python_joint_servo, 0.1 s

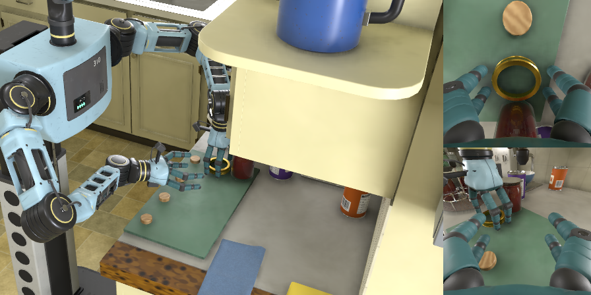R joints 49 35 -102 122 139 50 3, 396 79 79, 70 68 -20, 70 -72 -1, 88, tips 19 -52 131, 19 52 131, -19 53 131, -19 -52 131. L joints 76 56 -93 111 -103 79 147, 429 215 27, 0 0 -100, 1 100 0, 84, tips 19 50 131, 19 -50 131, -19 -50 131, -19 49 131. Torso joints 783. Base. Camera 905 -1123 1041, -28 78 -56, 93 37 7
right.servo_j([0.854, 0.609, -1.786, 2.130, 2.430, 0.874, 0.046])
right.gripper.move(0.088)
right.move_thumb(0.019, -0.052, 0.131)
right.move_index(0.019, 0.052, 0.131)
right.move_middle(-0.019, 0.053, 0.131)
right.move_ring(-0.019, -0.052, 0.131)
left.servo_j([1.320, 0.979, -1.625, 1.945, -1.804, 1.381, 2.557])
left.gripper.move(0.084)
left.move_thumb(0.019, 0.050, 0.131)
left.move_index(0.019, -0.050, 0.131)
left.move_middle(-0.019, -0.050, 0.131)
left.move_ring(-0.019, 0.049, 0.131)
torso.move(0.783)
base.move(0.000, 0.000, 0.000)

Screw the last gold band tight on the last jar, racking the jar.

right.gripper.move(0.089)
right.move_thumb(0.019, -0.053, 0.131)
right.move_index(0.019, 0.053, 0.131)
left.gripper.move(0.068)
left.move_thumb(0.019, 0.038, 0.131)
left.move_index(0.019, -0.038, 0.131)
left.move_middle(-0.019, -0.037, 0.131)
left.move_ring(-0.019, 0.036, 0.131)
